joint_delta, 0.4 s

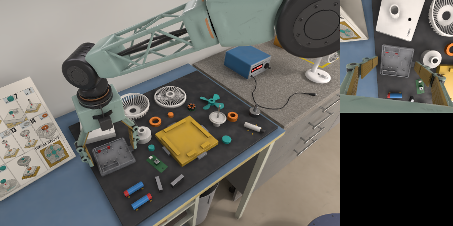R joints 47 61 54 0 65 -130, 738 -756 38, 0 0 -100, -99 12 0, 138. Torso joints 53. Camera 850 -235 689, -40 -60 -69, -82 57 -2

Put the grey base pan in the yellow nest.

R500500500500500495468
